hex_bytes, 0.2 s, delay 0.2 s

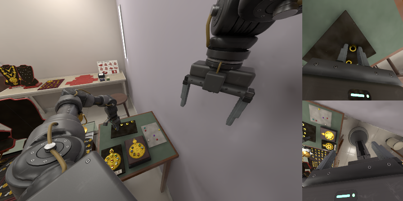R 147 178 215, 0 100 0, 78 0 -62, 110. L -302 692 590, 0 100 0, -80 0 60, 29. Base. Camera 717, 0 56 83, 100 0 0

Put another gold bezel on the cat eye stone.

800800800800800800000800800800800800800FFC800800800
